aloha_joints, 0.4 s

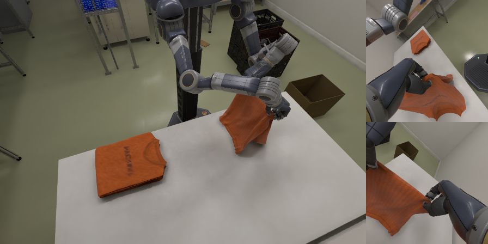R joints 5 73 -49 47 77 -81 -51, 606 24 1100, 0 0 -100, 13 99 0, 1, tips 16 44 122, 18 61 126, 5 59 126, -13 52 122, -28 54 110. L joints 15 42 -28 100 65 -115 -48, 408 59 1100, 0 0 -100, 13 99 0, 2, tips 16 -42 123, 16 -60 126, 4 -57 126, -13 -53 122, -28 -53 110. Torso joints 698. Base. Camera 868 -557 1748, -52 26 -81, 47 88 -1
[0.255, 0.736, -0.493, 1.744, 1.140, -2.012, -0.833, 0.02, 0.016, -0.042, 0.123, 0.016, -0.060, 0.126, 0.004, -0.057, 0.126, -0.013, -0.053, 0.122, -0.028, -0.053, 0.110, 0.081, 1.274, -0.852, 0.821, 1.343, -1.419, -0.887, 0.01, 0.016, 0.044, 0.122, 0.018, 0.061, 0.126, 0.005, 0.059, 0.126, -0.013, 0.052, 0.122, -0.028, 0.054, 0.110, 0.698, 0.000, 0.000, 0.000]

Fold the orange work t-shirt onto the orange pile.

[0.397, 0.869, -0.594, 1.759, 1.337, -2.012, -0.747, 0.00, 0.020, -0.073, 0.106, 0.020, -0.037, 0.116, 0.005, -0.047, 0.121, -0.012, -0.052, 0.121, -0.027, -0.053, 0.110, 0.030, 1.347, -0.842, 0.807, 1.348, -1.443, -0.811, 0.00, 0.020, 0.071, 0.107, 0.020, 0.039, 0.117, 0.005, 0.047, 0.121, -0.013, 0.052, 0.122, -0.028, 0.054, 0.110, 0.698, 0.000, 0.000, 0.000]
